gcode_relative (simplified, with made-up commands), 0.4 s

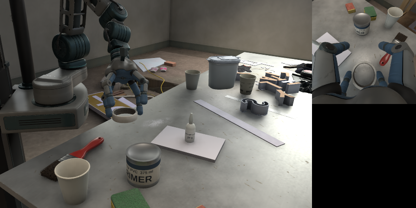R 308 -233 109, 5 -69 -73, -74 47 -49, 115, tips 0 -65 158, 66 0 157, 0 68 157, -68 0 157. Camera 248 -1027 450, 18 91 -39, 98 -18 2

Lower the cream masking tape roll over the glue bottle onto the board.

G91 G1 X64.3 Y-32.6 Z59.1 A0.4 B0.2 C3.2 S99.6
M100 (middle) 0.0 -2.2 -0.1
M100 (ring) 1.5 0.0 -0.1
